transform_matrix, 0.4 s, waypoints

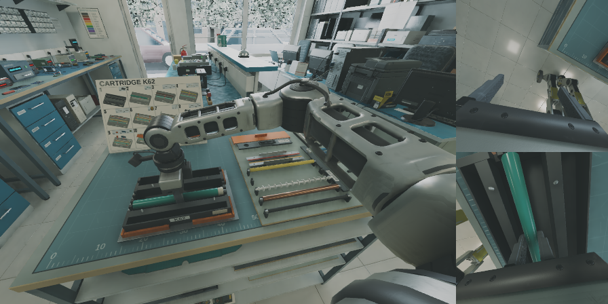R 445 -37 43, 0 0 -100, 97 -24 0, 23. L 334 391 220, 0 0 -100, 0 -100 0, 110. Base. Head -25 37. Camera 119 -37 424, 72 -34 -60, -42 -91 0
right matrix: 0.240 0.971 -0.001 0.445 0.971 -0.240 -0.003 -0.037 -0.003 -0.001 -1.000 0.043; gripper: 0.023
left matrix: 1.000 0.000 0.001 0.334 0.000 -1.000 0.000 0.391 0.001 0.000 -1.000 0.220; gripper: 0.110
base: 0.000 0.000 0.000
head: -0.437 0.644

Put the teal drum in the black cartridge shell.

right matrix: 0.241 0.971 -0.002 0.445 0.971 -0.241 -0.003 -0.037 -0.003 -0.001 -1.000 0.041; gripper: 0.038
left matrix: 1.000 0.000 0.000 0.334 0.000 -1.000 0.000 0.391 0.000 0.000 -1.000 0.220
base: 0.000 0.000 0.001
